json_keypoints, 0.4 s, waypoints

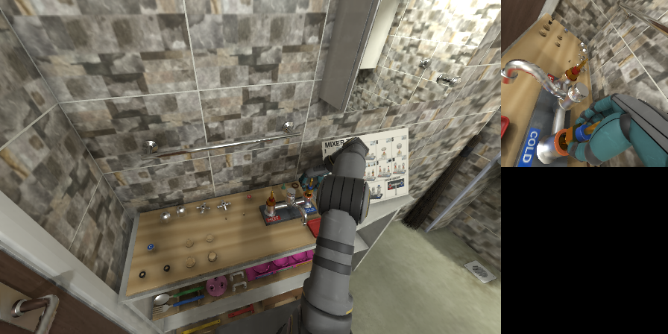R 485 -232 124, 0 0 -100, 50 87 0, 23, tips 12 22 104, 20 58 106, 5 58 105. Camera 23 135 668, 75 -21 -63, -27 -96 0
{"arm": {"points": [485.4, -232.0, 243.8, 474.3, -250.6, 123.8, 495.7, -213.0, 123.8], "thumb": [12.3, 22.2, 104.1], "index": [20.5, 57.7, 105.6], "middle": [5.0, 58.4, 104.9]}}

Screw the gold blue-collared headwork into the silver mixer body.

{"arm": {"points": [485.4, -232.9, 241.6, 477.9, -245.2, 121.7, 492.0, -220.3, 121.6], "thumb": [13.4, 35.7, 100.7], "index": [18.5, 47.7, 103.6], "middle": [5.4, 53.2, 103.4]}}
